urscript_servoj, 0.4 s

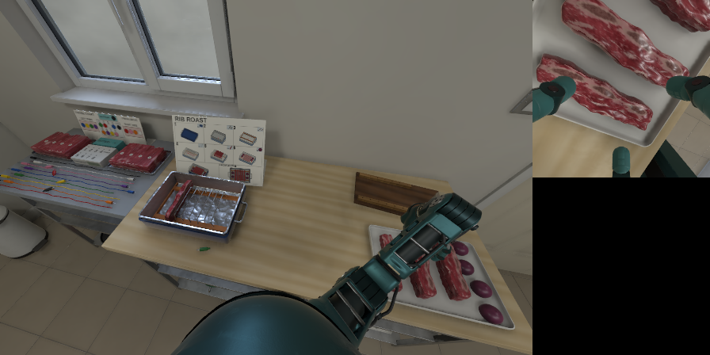R joints 57 41 91 15 -101 136, 356 -452 118, -19 -18 -96, -97 21 15, 89, tips 0 -53 152, 46 27 153, -45 26 153. Torso joints 604. Base. Head 0 47. Camera 110 0 699, 68 0 -73, 0 -100 0
servoj([1.0023, 0.7132, 1.5864, 0.2599, -1.7671, 2.3738])
rq_move(101)
set_thumb([0.000, -0.053, 0.152])
set_index([0.046, 0.027, 0.153])
set_middle([-0.045, 0.026, 0.153])
set_torso([0.604])
set_base([0.000, 0.000, 0.0000])
set_head([-0.0006, 0.8213])

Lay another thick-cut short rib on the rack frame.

servoj([1.2103, 0.8739, 1.2303, 0.3501, -1.5555, 2.7581])
rq_move(100)
set_thumb([0.000, -0.053, 0.153])
set_index([0.047, 0.026, 0.153])
set_middle([-0.046, 0.026, 0.153])
set_base([0.000, 0.000, -0.0003])
